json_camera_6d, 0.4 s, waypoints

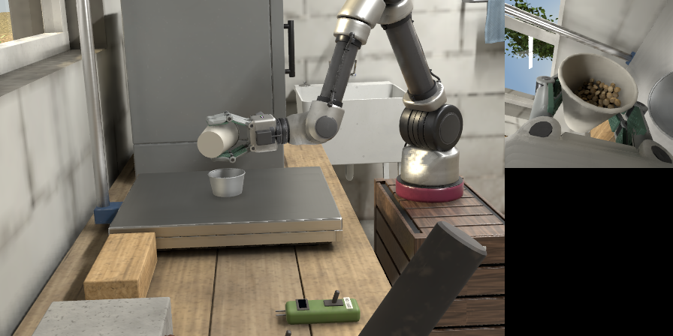R -90 -70 1619, -98 12 -16, 6 95 31, 74. Camera 528, -4 -97 -26
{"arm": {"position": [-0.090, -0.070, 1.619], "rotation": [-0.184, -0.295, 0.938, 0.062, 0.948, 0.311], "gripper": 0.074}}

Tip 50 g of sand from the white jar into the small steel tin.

{"arm": {"position": [-0.091, -0.070, 1.616], "rotation": [-0.178, -0.272, 0.946, 0.057, 0.957, 0.286], "gripper": 0.070}}
